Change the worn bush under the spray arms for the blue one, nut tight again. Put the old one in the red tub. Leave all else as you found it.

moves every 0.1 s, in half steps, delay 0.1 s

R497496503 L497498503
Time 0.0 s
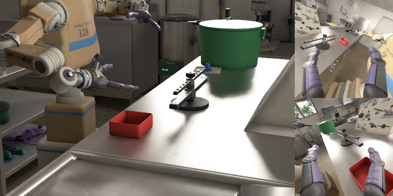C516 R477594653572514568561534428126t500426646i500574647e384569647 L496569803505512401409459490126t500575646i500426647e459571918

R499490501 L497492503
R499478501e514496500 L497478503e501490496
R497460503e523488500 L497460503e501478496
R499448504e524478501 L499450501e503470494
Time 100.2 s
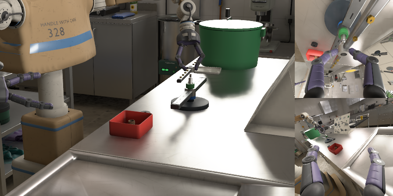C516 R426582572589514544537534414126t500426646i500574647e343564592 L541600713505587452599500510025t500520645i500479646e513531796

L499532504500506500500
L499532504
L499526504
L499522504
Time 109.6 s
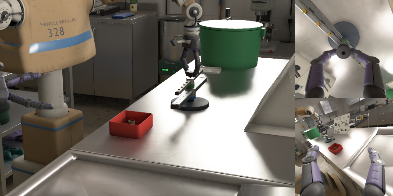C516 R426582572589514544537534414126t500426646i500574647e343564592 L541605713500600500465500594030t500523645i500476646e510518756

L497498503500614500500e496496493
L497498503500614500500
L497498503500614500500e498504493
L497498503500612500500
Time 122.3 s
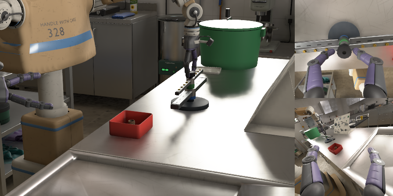C516 R426582572589514544537534413126t500426646i500574647e343564592 L541605712500600500479500402047t500532646i500468646e510520756

L497498503500386500500e498504493
L497498503500388500500e497500492
L497496503500386500500
L499496504500386500500e498502493
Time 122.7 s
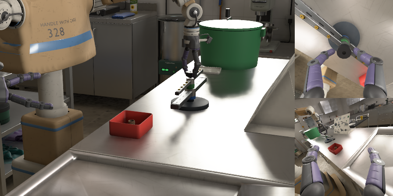C516 R426583572589514544537534413126t500426646i500574647e343564592 L540605712500600500547500412047t500532646i500468646e510521756

L499500504500388500500e497498494
L499498504500388500500
L497498503500388500500e498502493
L499498504500388500500
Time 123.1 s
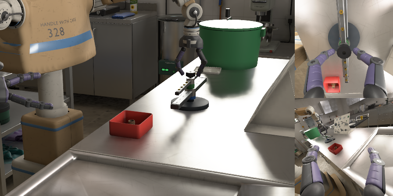C516 R426582572589514544537534414126t500426646i500574647e343564592 L540605712500600500596500473047t500532646i500468646e510521756

L497498503500388500500e497498494
L499498504500386500500e497498494
L499498504500384500500
L499498504500388500500e498504493
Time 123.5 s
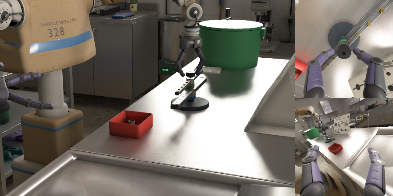C516 R426582572589514544537534414126t500426646i500574647e343564592 L540605712500600500586500550047t500532646i500468646e510520756

L499498504500386500500e497498494
L497496503499390499500
L497498503499386499500e500502497
L499500504500388500500e496496493
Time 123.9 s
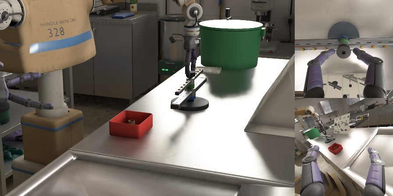C516 R426582572589514544537534414126t500426646i500574647e343564592 L541605712500600500525500597047t500532646i500468646e511521756

L497498503499386501500
L497496503499394501500e499500496
L499498504500430500500
hold
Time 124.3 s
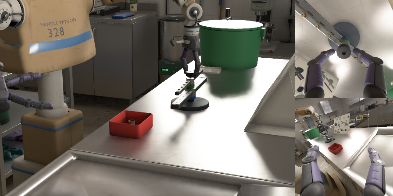C516 R426583572589514544537534414126t500426646i500574647e343564592 L540605712500600500450500586047t500532646i500468646e510521756

hold
hold
Lt500496500i500504500
hold
L499496504t500496500i500504500
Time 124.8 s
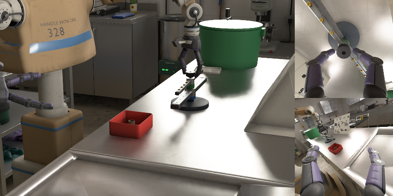C516 R426583572589514544537534414126t500426646i500574647e343564592 L540605712500600500439500579046t500531646i500469646e510520756

Lt500496500i500504500
Lt500496500i500504500
Lt500496500i500504500
Li500504499
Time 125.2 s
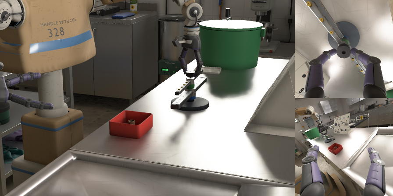C516 R426582572589514544537534414126t500426646i500574647e343564592 L541605712500600500439500580035t500525646i500474646e510520756

Lt500490497i500516495
Lt500482493i500527489
Lt500479492i500531487
L497498503t500479492i500531487
hold
L497500503i500530488
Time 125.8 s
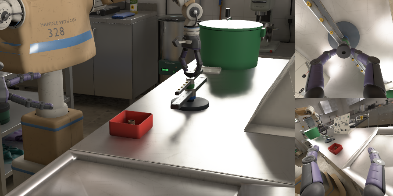C516 R426582572589514544537534414126t500426646i500574647e343564592 L541605712500600500440500580031t500524645i500476646e510520756

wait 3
L499500504500524500500
L499500504500566500500
L497500503500598500500
L497500503500610500500
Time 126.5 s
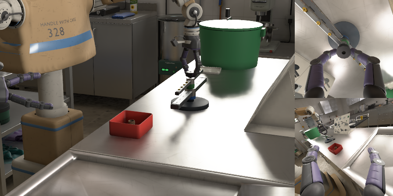C516 R426583572589514544537534414126t500426646i500574647e343564592 L541605712500600500457500590031t500524645i500476646e510520756

L497500503500614500500
L497500503500614500500e497498494
L497500503500614500500
L497500503500614500500e500506494
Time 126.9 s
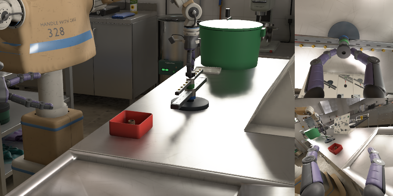C516 R426582572589514544537534413126t500426646i500574647e343564592 L541605712501600500533499594031t500524645i500476645e509517755

L497500503500616500500
L499500504500614500500e500504494
L499500504500616500500e500504494
L499500504500616500500e501508493
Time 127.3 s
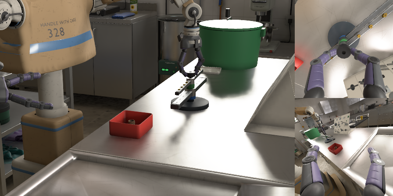C516 R426582572589514544537534414126t500426646i500574647e343564592 L541605712500600500591500542031t500524645i500476646e509517755

L499500504500614500500e501508493
L499500504500614500500
L499500504500614500500e498502493
L497500506500616500500e500506494
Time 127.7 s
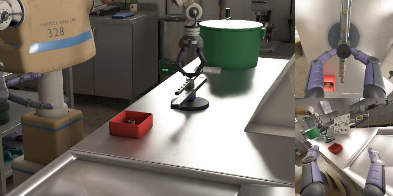C516 R426582572589514544537534414126t500426646i500574647e343564592 L541605712500600500589500455031t500524645i500476646e509517755

L499500504500614500500
L499500504500614500500e498502493
L499500504500614500500e500506494
L499500504500614500500e501508499
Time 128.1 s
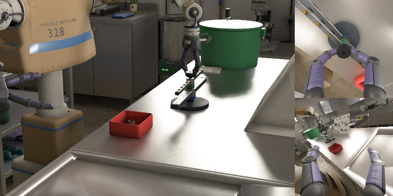C516 R426582572589514544537534414126t500426646i500574647e343564592 L541605712500600500539500408031t500524645i500476646e509517755

L499500504500612500500e500506494
L499500504500612500500
L499500504500614500500e499502496
L499500504499614499500
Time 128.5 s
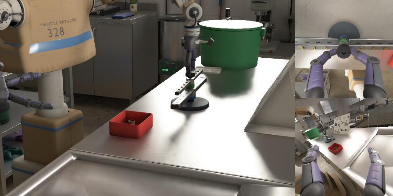C516 R426583572589514544537534414126t500426646i500574647e343564592 L540605712500600500461500408031t500524645i500476646e509517755

L499500504500592500500
L499500504500548500500
hold
hold
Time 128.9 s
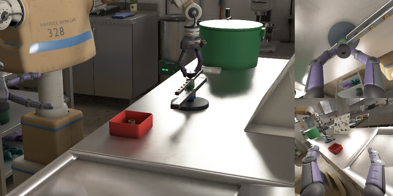C516 R426583572589514544537534414126t500426646i500574647e343564592 L540605712500600500415500447031t500524645i500476646e508516755

Lt500484495i500523492
L499498504t500495498i500508498
Lt500501500i500499500
L499498504t500503500i500497500
Lt500505500i500496500
Lt500507500i500494500
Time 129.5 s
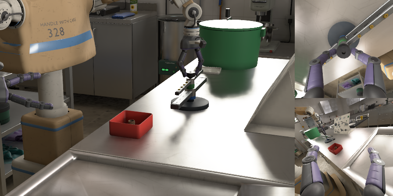C516 R426582572589514544537534414126t500426646i500574647e343564592 L540605712500600500415500447037t500526645i500473646e508516755

hold
Li500497501
Lt500501501
hold
L499498504500494500500
L499498504500456500500
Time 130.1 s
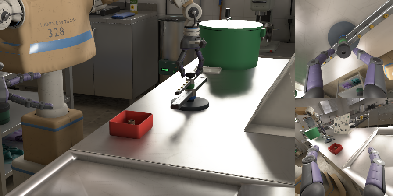C516 R426582572589514544537534414126t500426646i500574647e343564592 L540605712500600500415500447048t500533646i500468647e508516755

L499498501500414500500
L499498501500392500500
L499498504500388500500
L497500506500388500500
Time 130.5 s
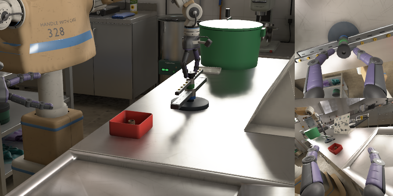C516 R426582572589514544537534413126t500426646i500574647e343564592 L541605712500600500451500413048t500533646i500468647e509518755

L497498503500388500500
L497498503500388500500e498504493
L497498503500388500500
L497498503500388500500e498502493
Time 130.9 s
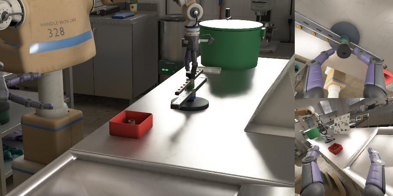C516 R426582572589514544537534413126t500426646i500574647e343564592 L541605712500600500528500404048t500533646i500468647e511521756

L499498504500386500500e497496492
L499498504500388500500
L499498504500388500500e498502493
L499498504500388500500e497498494
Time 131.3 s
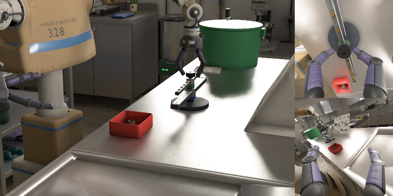C516 R426582572589514544537534414126t500426646i500574647e343564592 L541605712500600500588500453048t500533646i500468647e510521756

L497498503500388500500
L497498503500386500500e498504493
L499498504500384500500e498502493
L497498503500386500500e498502493
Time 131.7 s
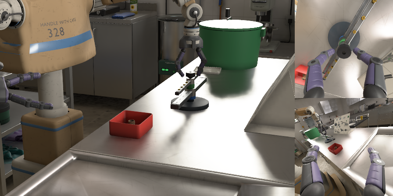C516 R426583572589514544537534413126t500426646i500574647e343564592 L541605712500600500591500541048t500533646i500468647e510521756

L497498503500388500500e498502493
L499498504500388500500e497500492
L499498504500388500500
L499498504499388499500e500502497
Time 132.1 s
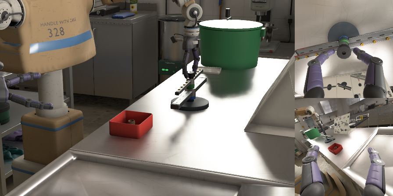C516 R426582572589514544537534413126t500426646i500574647e343564592 L540605712500600500544499590048t500533646i500468647e510521756

L499498504499388499500e499498496
L497498503499388501500e497498492
L497498503499394501500
L499496504500432500500e498502493
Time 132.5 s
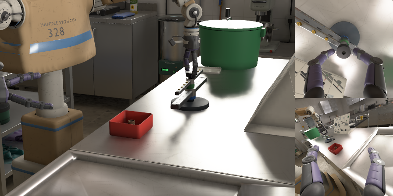C516 R426582572589514544537534413126t500426646i500574647e343564592 L540605712500600500466500594048t500533646i500468647e510521756

L499498504500470500500
hold
hold
Lt500494500i500505500
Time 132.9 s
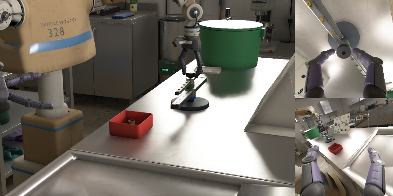C516 R426582572589514544537534414126t500426646i500574647e343564592 L540605712500600500439500579048t500533646i500468647e510521756

hold
L499496504t500494500i500505500
Lt500494500i500506500
Lt500494500i500506500
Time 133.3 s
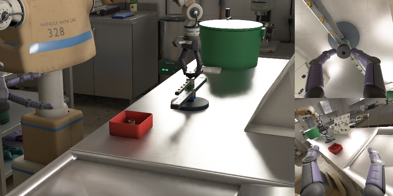C516 R426582572589514544537534414126t500426646i500574647e343564592 L540605712500600500439500580035t500525647i500474647e510521756

Lt500498499i500502499
Lt500488496i500518494
Lt500476490i500534485
Lt500468485i500544476
Lt500469485
L499498504t500469485
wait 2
L499498501
L499498501500506500500
L499498501500544500500
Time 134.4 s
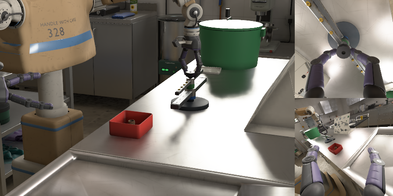C516 R426582572589514544537534413126t500426646i500574647e343564592 L540605712500600500440500580031t500523646i500476646e510521756

L500498503500586500500
L497498503500610500500
L497498503499614499500
L497498503500614500500
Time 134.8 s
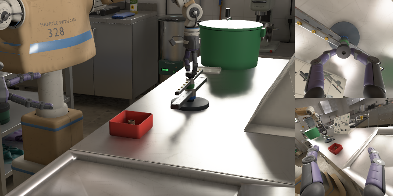C516 R426583572589514544537534414126t500426646i500574647e343564592 L541605712500600500484500599030t500523645i500476646e510519755

L497498503500616500500e497498492
L497498503500614500500
L497498503500616500500e501508496
L497498503500616500500
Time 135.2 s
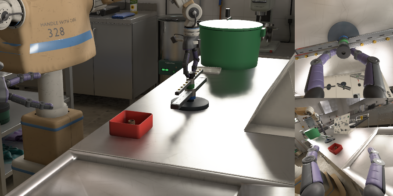C516 R426583572589514544537534414126t500426646i500574647e343564592 L541605712500600500560500580030t500523645i500476646e509517755

L497498503500616500500e498502493
L497498503500614500500e498502493
L497498503500614500500e500506494
L497498503500614500500
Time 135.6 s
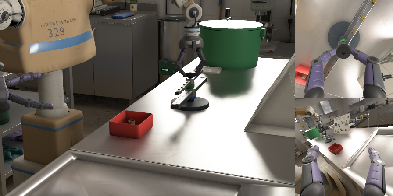C516 R426582572589514544537534414126t500426646i500574647e343564592 L541605712500600500600500502030t500523645i500476646e509517755

L496498504500616500500e500504494
L496498504500616500500e501508496
L497498506500612500500
L497498506500612500500e500506494
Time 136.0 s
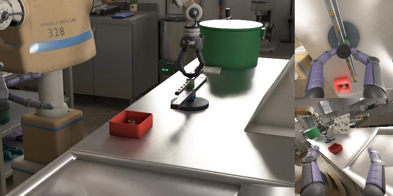C516 R426583572589514544537534413126t500426646i500574647e343564592 L541606712500600500576500435030t500523645i500476646e509518755

L497498506500616500500
L497498506500612500500e500504494
L497498506500614500500e500504494
L497498506500614500500e501508496
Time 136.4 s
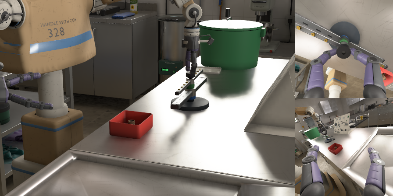C516 R426583572589514544537534414126t500426646i500574647e343564592 L541606712500600500507500400030t500523645i500476646e509517755

L499498504500616500500
L499498504500612500500e497500494
L499498504500606500500
L499498504500572500500
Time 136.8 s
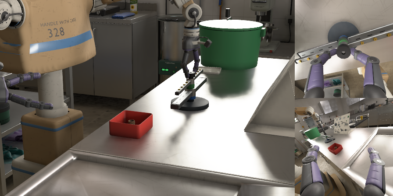C516 R426583572589514544537534414126t500426646i500574647e343564592 L540606712500600500434500425030t500523645i500476646e509517755

hold
hold
hold
Lt500484494i500524491
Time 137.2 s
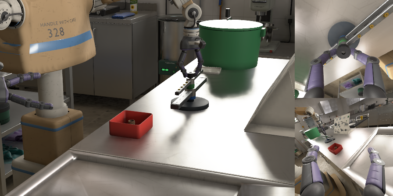C516 R426583572589514544537534414126t500426646i500574647e343564592 L540606712500600501414501449030t500523645i500476646e508516755

Lt500499500i500501500
L499496504t500502500i500498500
Lt500504500i500496500
Lt500510500i500490500
L499498504t500524500i500478500
Lt500520500
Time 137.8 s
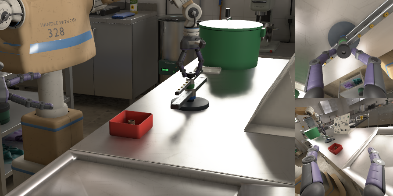C516 R426582572589514544537534414126t500426646i500574647e343564592 L541605712500600501414501449041t500529646i500471646e508516755

hold
Lt500503500
hold
hold
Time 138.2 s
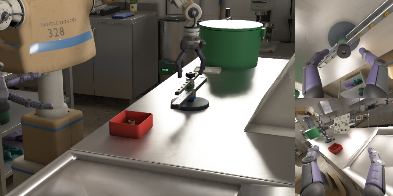C516 R426583572589514544537534414126t500426646i500574647e343564592 L541605712500600501414501450080t500549646i500452646e508516755

L497496503
L497484503497500500500
L499464504494498500500
L497452511489492497500
L493452524482486496500
L489454543473482496500
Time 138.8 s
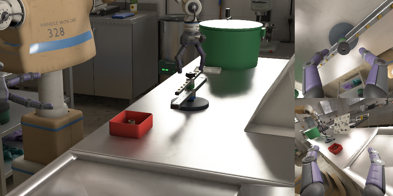C516 R426583571589514544537534414126t500426646i500574647e343564592 L540599713502600495415499447080t500549646i500452646e509511764

L484454562470480496500
L480456572470480496500
L477462575472480495500
L477466575472478495500
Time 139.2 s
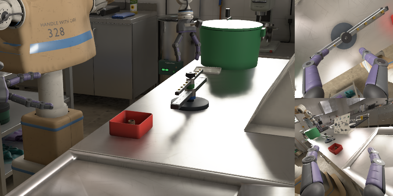C516 R426582572589514544537534414126t500426646i500574647e343564592 L538591723507597478422491438080t500549646i500452646e508510787

L478470577470478496500
L480472572472482498500
L481474565475484498500
L485480547483488497500
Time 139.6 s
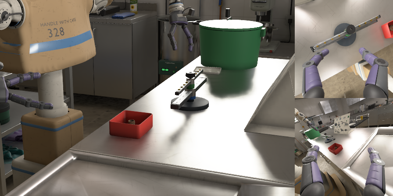C516 R426582572589514544537534414126t500426646i500574647e343564592 L534584737515590459432480430080t500549646i500452646e500518815

L493490524
L497498506499498501500
hold
L499498501500500500500
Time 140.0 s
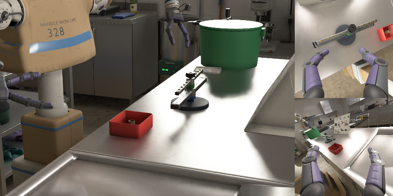C516 R426582572589514544537534413126t500426646i500574647e343564592 L532582743519586453436475428080t500549646i500452646e495524824

hold
hold
hold
hold
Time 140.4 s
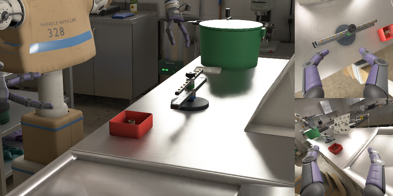C516 R426582572589514544537534413126t500426646i500574647e343564592 L532582743519586453436475428080t500549646i500452646e495524824

hold
hold
hold
hold
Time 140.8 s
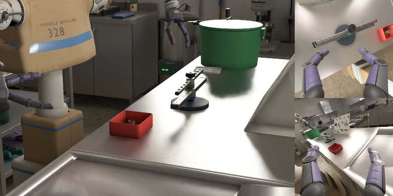C516 R426582572589514544537534413126t500426646i500574647e343564592 L532582743519586453436475428080t500549646i500452646e495524824

hold
hold
hold
hold
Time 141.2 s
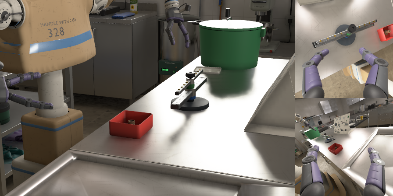C516 R426582572589514544537534413126t500426646i500574647e343564592 L532582743519586453436475428080t500549646i500452646e495524824

done
